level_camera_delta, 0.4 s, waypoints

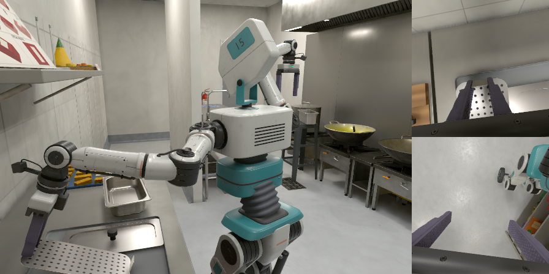R 449 132 1546, 0 100 0, -82 0 -57, 128. L -452 436 626, -38 92 -9, -23 0 97, 32. Base. Camera 555, 0 23 97, 100 1 0

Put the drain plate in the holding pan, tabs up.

R500500500500500500500 L500401506499502508469 B500500500
